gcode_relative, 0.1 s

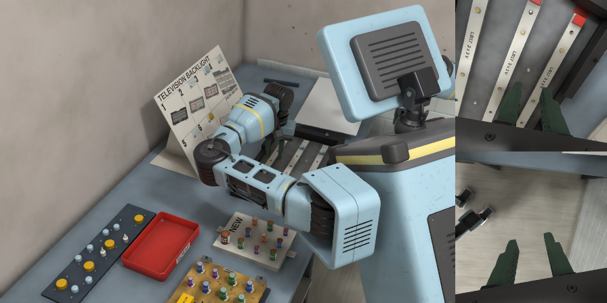R 439 -261 143, 1 0 -100, 85 -52 1, 36. L 533 131 81, 1 -1 -100, 62 78 0, 26. Base. Camera -577 804 1025, 74 -34 -59, -42 -91 1

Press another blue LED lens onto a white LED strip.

T2 G91 G1 X-1.9 Y24.5 Z-0.2
